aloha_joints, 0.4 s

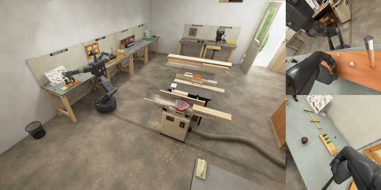R joints 81 104 -70 117 107 -63 -16, 338 -430 1067, 0 0 -100, 88 47 0, 0, tips 21 44 80, 17 48 125, 6 44 75, -10 40 67, -22 38 60. L joints 92 60 -109 76 123 -97 -133, 389 393 906, 1 -1 -100, 82 57 0, 21, tips 14 -30 124, 24 -67 125, 6 -66 124, -10 -42 56, -22 -42 51. Torso joints 319. Base. Camera -1996 1817 2289, 37 -71 -59, -89 -45 -1
[1.597, 1.048, -1.895, 1.322, 2.143, -1.685, -2.326, 0.22, 0.014, -0.030, 0.124, 0.024, -0.067, 0.125, 0.006, -0.066, 0.124, -0.010, -0.042, 0.056, -0.022, -0.042, 0.051, 1.418, 1.816, -1.216, 2.040, 1.866, -1.092, -0.283, 0.00, 0.021, 0.044, 0.080, 0.017, 0.048, 0.125, 0.006, 0.044, 0.075, -0.010, 0.040, 0.067, -0.022, 0.038, 0.060, 0.319, 0.000, 0.000, 0.000]

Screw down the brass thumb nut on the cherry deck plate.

[1.593, 1.217, -1.875, 1.420, 2.266, -1.414, -1.864, 0.25, 0.014, -0.029, 0.124, 0.024, -0.069, 0.125, 0.006, -0.067, 0.124, -0.010, -0.041, 0.057, -0.021, -0.041, 0.051, 1.420, 1.816, -1.212, 2.039, 1.869, -1.097, -0.283, 0.00, 0.021, 0.044, 0.080, 0.018, 0.049, 0.125, 0.006, 0.044, 0.075, -0.010, 0.040, 0.067, -0.022, 0.038, 0.060, 0.317, 0.000, 0.000, 0.000]
